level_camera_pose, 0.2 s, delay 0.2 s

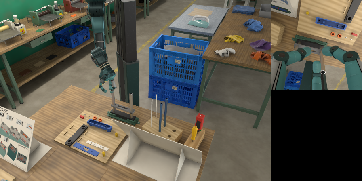R -183 829 1160, 0 100 0, -75 0 66, 28, tips 0 -22 152, 19 11 153, -19 11 152. Base. Camera 1166, -1 59 81, 100 2 0
R454707540500600500425500566028t500500500i500500500m500500500 B500500500

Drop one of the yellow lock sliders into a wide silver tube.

R446706526500600500446500584028m499500500
